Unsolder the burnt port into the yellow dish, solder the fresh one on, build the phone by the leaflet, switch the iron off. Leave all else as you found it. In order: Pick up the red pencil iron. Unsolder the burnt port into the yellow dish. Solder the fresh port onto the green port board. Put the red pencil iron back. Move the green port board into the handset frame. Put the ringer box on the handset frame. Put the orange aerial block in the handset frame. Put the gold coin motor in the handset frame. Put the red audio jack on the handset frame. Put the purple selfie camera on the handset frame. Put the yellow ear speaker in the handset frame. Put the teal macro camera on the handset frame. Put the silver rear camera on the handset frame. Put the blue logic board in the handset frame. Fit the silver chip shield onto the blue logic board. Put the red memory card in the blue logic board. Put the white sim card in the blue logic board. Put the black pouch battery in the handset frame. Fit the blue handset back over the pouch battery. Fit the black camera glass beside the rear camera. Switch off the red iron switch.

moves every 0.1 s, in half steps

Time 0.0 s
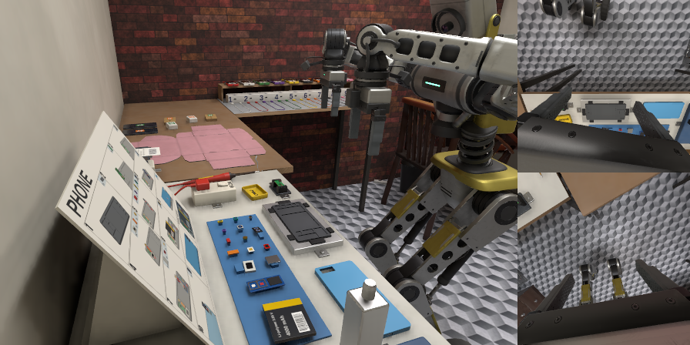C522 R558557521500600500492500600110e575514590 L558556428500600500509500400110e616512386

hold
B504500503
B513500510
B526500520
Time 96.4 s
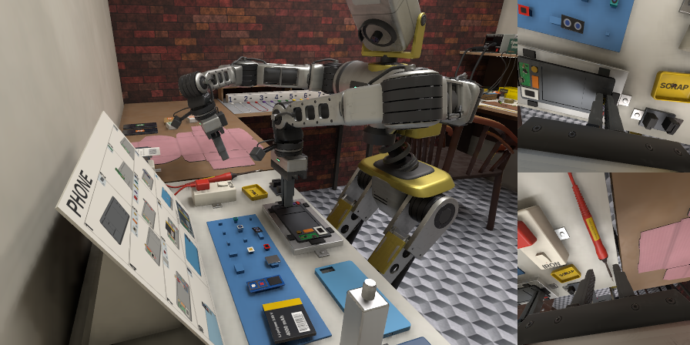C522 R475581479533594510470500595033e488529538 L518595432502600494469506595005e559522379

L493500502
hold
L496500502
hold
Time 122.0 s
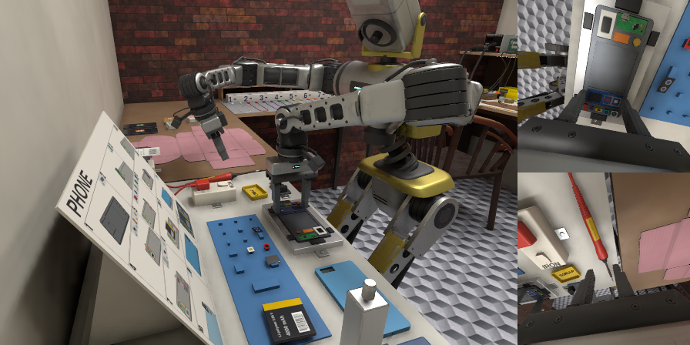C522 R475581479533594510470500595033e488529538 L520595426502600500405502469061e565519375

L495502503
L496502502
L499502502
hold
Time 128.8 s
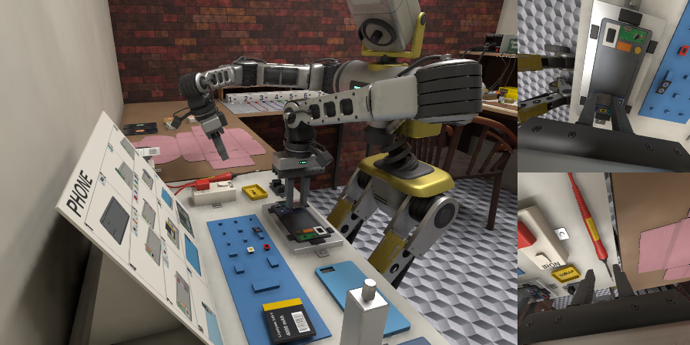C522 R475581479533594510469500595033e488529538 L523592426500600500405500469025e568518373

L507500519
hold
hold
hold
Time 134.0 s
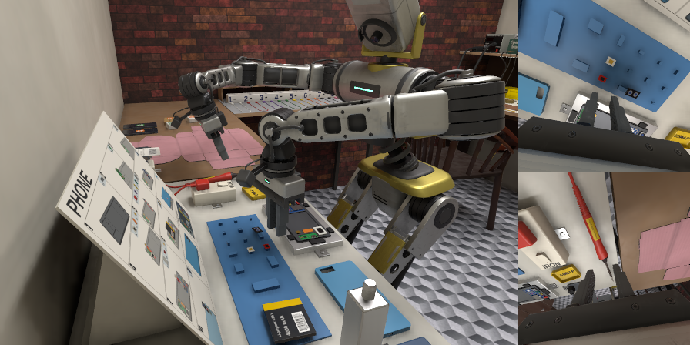C522 R475581479533594510470500595033e488529538 L510592397500600500448500586022e574522368

L485498469499542502500
L491500479500526500500
L495500490500512500500
hold
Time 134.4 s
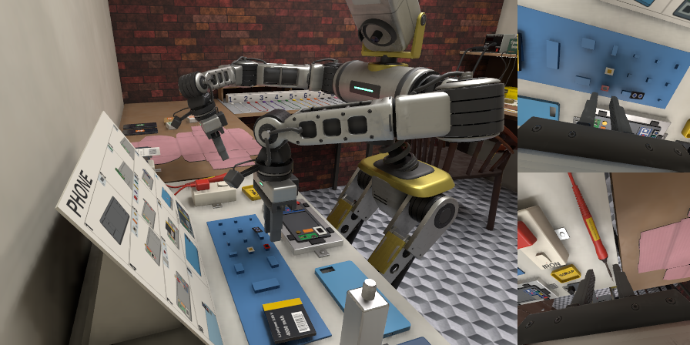C522 R475581479533594510470500595033e488529538 L507592392500600500469500595022e574523368

hold
hold
hold
hold
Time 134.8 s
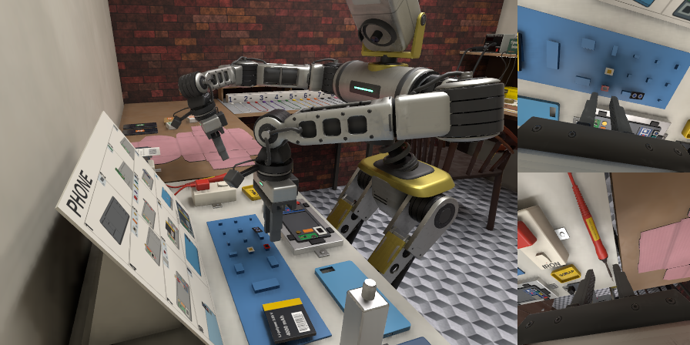C522 R475581479533594510470500595033e488529538 L507592392500600500469500595022e574523368

hold
L502508501
L503516500
L501520498498500499500
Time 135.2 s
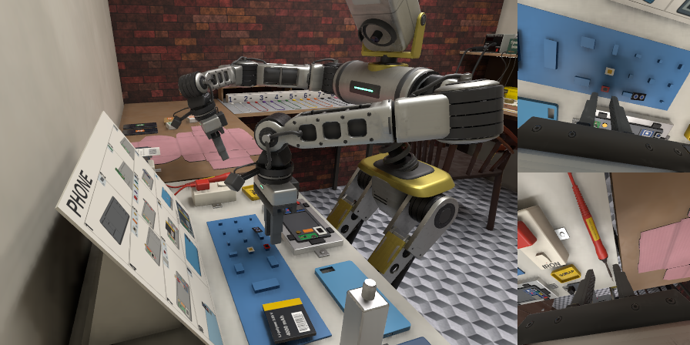C522 R475581479533594510470500595033e488529538 L507593392500600500469500595022e574524368

L500518500
L499516502
L500514500
L500510500
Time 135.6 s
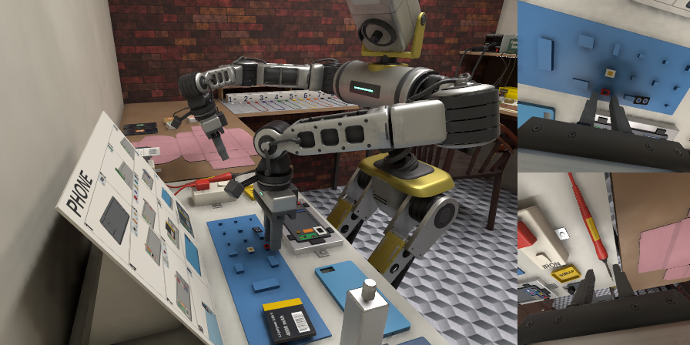C522 R475581479533594510469500595033e488529538 L507597392500600499469501595022e573525368

L500508500
hold
hold
hold
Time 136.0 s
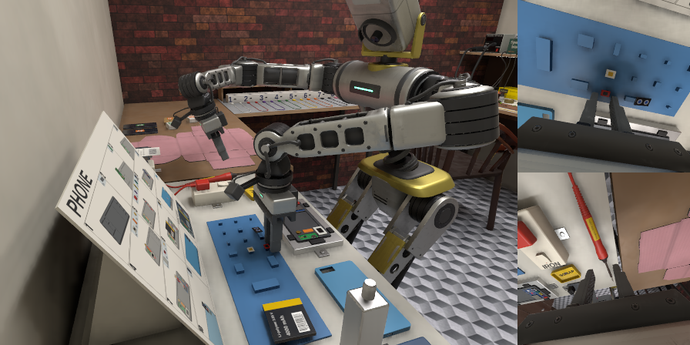C522 R475581479533594510469500595033e488529538 L507598392500600499469501595022e573526368

L500500500500500500497
hold
L500500500500500500497
hold
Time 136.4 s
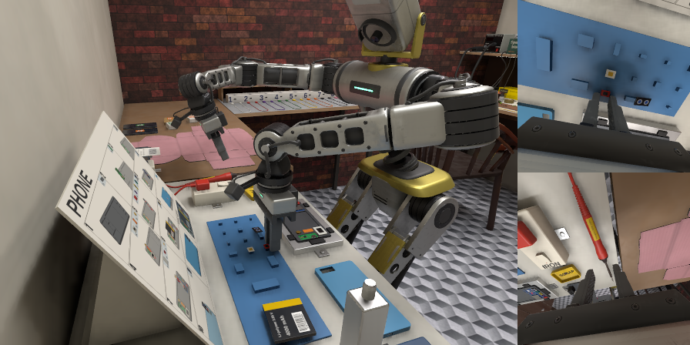C522 R475581479533594510470500595033e488529538 L507598392500600499469501595016e573526368

L500500500500500500497
hold
hold
hold
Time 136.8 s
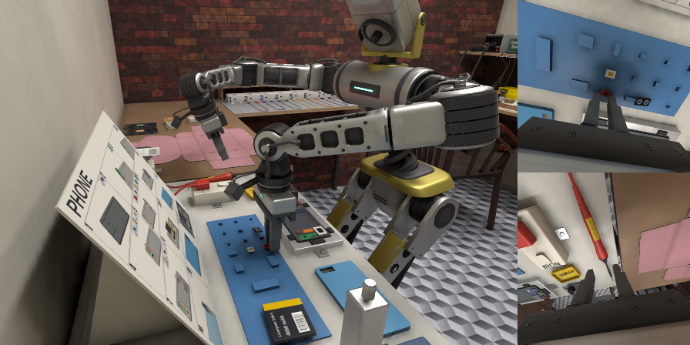C522 R475581479533594510470500595033e488529538 L507598392500600499469501595014e573526368

hold
hold
L500494500
L500488500
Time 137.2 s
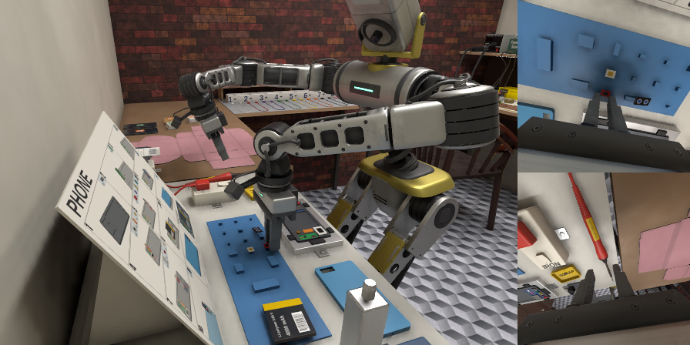C522 R475581479533594510470500595033e488529538 L507597392500600499469501595014e573526368

L502480504
L505476515503500497500
L516480543508500488500e487484510
L529488574513502479500
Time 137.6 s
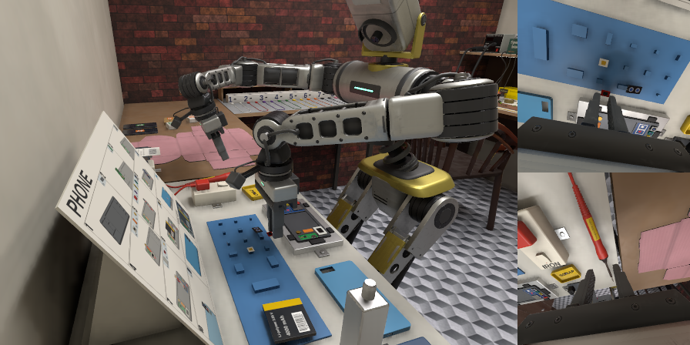C522 R475581479533594510469500595033e488529538 L510593398506600503469499595014e573523369

L537494595515502473500
L539496602516500469500
L539496599515500470500
L535494588514500475500e468506522
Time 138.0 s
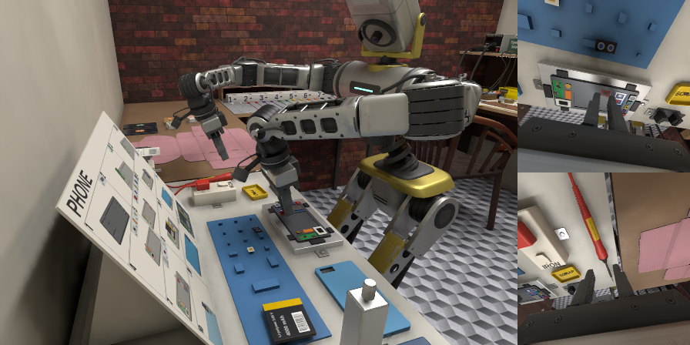C522 R475581479533594510470500595033e488529538 L518592419526595514469495595014e565524374

L526496565510500482500e477500517
L514498539508498488500
L506498518
hold
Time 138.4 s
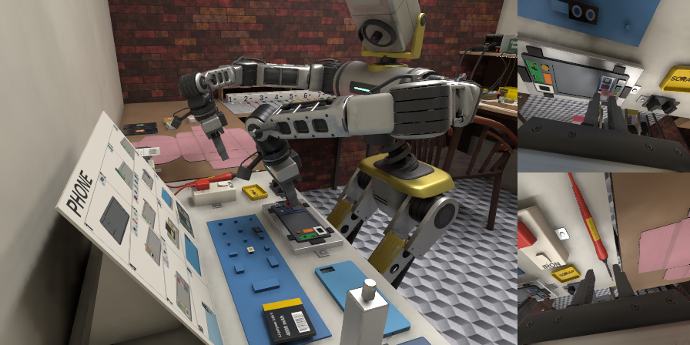C522 R475581479533594510469500595033e488529538 L521591427533593518467493594014e561525377

hold
hold
hold
hold
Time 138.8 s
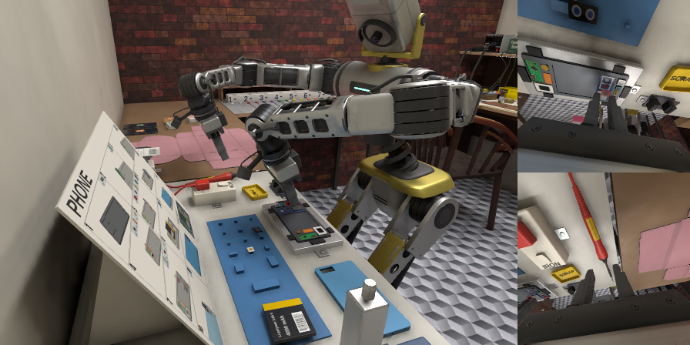C522 R475581479533594510469500595033e488529538 L521591427533593518467493594014e561525377

hold
L500508500
L500514500
L500514500
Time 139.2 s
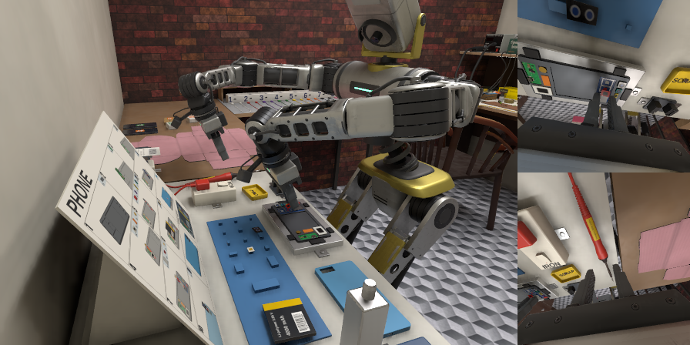C522 R475581479533594510470500595033e488529538 L521593427533593518467493594014e561526377

L500510500
L500508500
L500506500
hold
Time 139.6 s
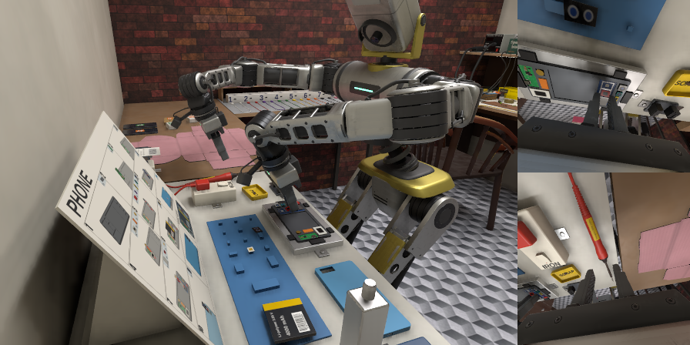C522 R475581479533594510470500595033e488529538 L521594427533593518467493594014e560527377

L500502497
L497500495
L497500492
hold
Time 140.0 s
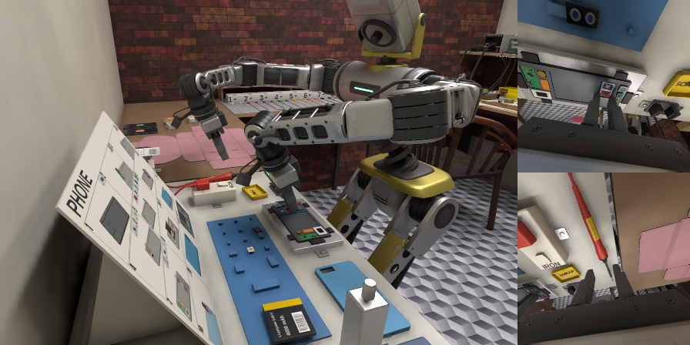C522 R475581479533594510470500595033e488529538 L521594426533592518468493594015e561527377

L500502497
L500502500
L500502500499500502504
hold
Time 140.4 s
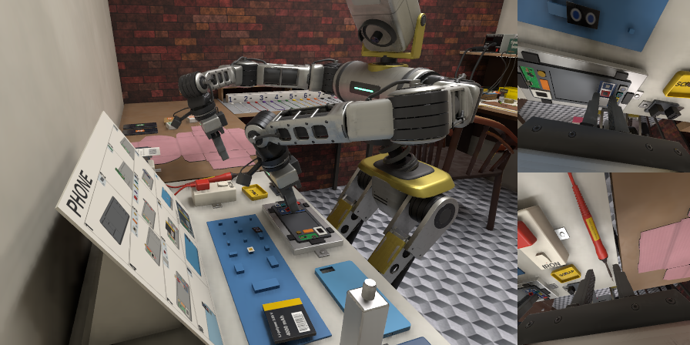C522 R475581479533594510470500595033e488529538 L521594426533593518468493594018e561527376

L500500500500500500500
hold
hold
L500500500
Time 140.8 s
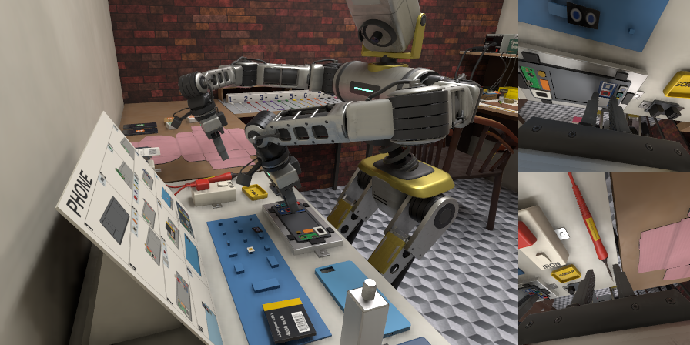C522 R475581479533594510469500595033e488529538 L521594426533593518467493594019e561527376

hold
hold
L500494500
L498488499
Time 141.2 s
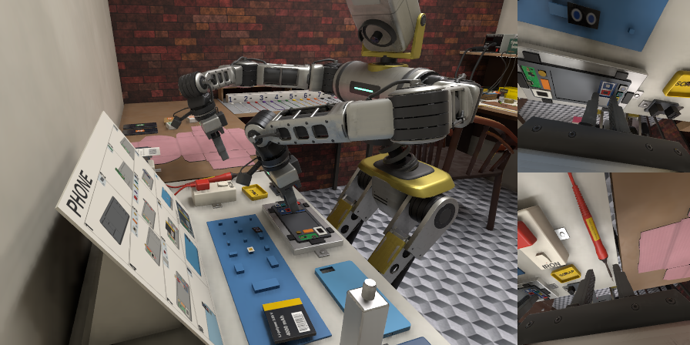C522 R475581479533594510469500595033e488529538 L521594426533593518468493594019e561527376

L498486496499496502500
L494490492499488502500
L484494479498474506500
L475498465495460509500e526488482
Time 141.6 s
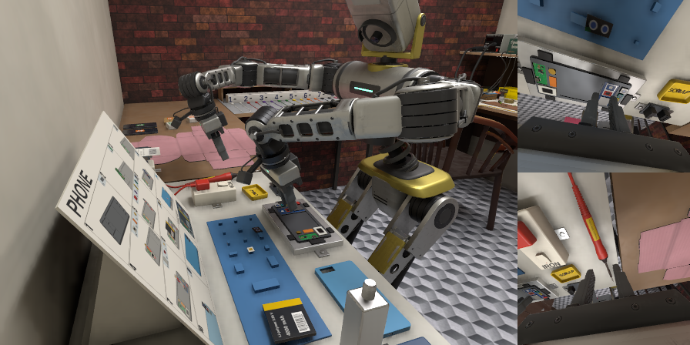C522 R475581479533594510470500595033e488529538 L518592422527594521455494589019e563526375

L471500454491448511500
L468500451489442509500
L468500449488442508500
L468500449488442508500
